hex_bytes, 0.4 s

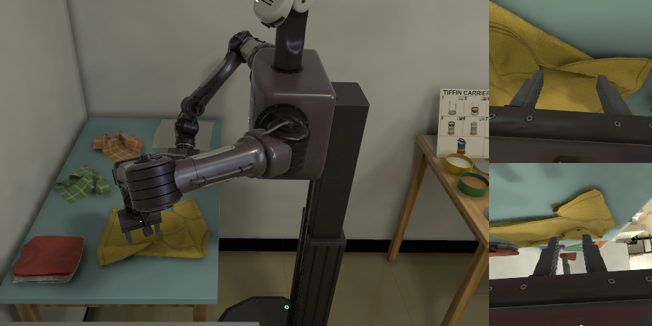R -177 935 1212, -3 62 -79, 100 0 -4, 30. L -257 931 952, -2 97 23, -93 7 -36, 70. Base. Camera 1868, 2 57 82, 100 -4 0

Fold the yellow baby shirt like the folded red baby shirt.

800800800800800800B968769F273287C6F3B26767800800800
